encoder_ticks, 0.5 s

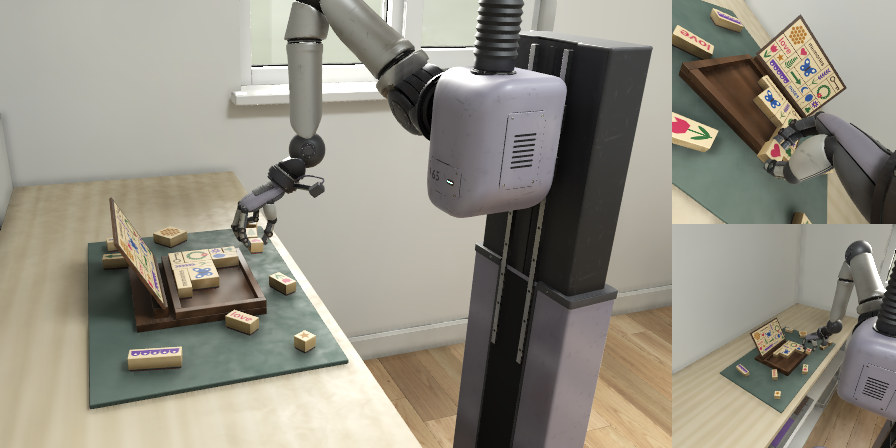R joints 151 36 -34 142 -28 41 -17, 336 -303 78, 6 -1 -100, 99 -10 6, 21, tips 12 21 104, 20 55 105, 5 55 106, -8 34 50. Torso joints 739. Base. Camera 702 812 580, -41 -84 -37, -90 43 3
3761,2458,1665,3661,1732,2510,1853,21,12,21,104,20,55,105,5,55,106,-8,34,50,739,0,0,2048

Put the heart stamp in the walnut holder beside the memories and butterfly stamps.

3579,2293,1992,3575,2326,2675,1902,7,14,28,103,20,51,105,5,52,105,-8,35,49,739,0,0,2048
